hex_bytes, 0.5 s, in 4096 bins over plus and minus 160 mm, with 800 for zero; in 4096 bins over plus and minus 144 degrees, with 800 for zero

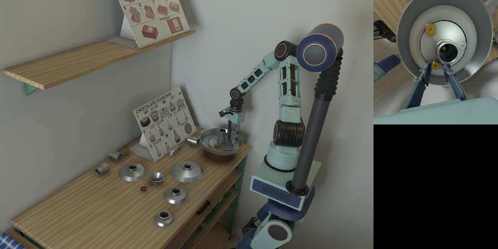R 312 1010 1629, 0 100 0, -59 0 81, 33. Base. Camera 1897, 3 50 87, 100 -6 0

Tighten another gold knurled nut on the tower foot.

8047FB803801800800E9F800800800
